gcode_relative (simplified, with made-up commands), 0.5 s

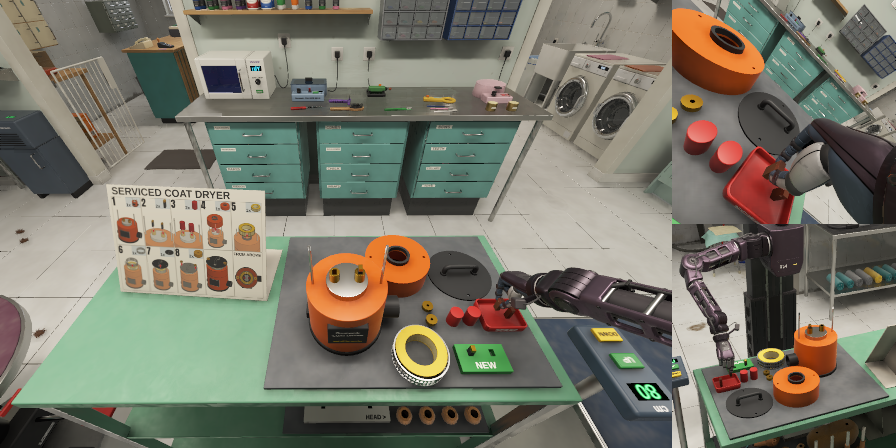R 461 -431 87, -1 0 -100, 100 -7 -1, 3, tips 13 28 104, 13 48 106, 5 38 53, -8 35 47, -18 35 43. Base. Camera 134 -11 651, 75 -6 -66, -8 -100 0

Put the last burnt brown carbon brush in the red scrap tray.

G91 G1 X-0.2 Y0.6 Z-17.0 A0.0 B0.0 C0.0 S0.0
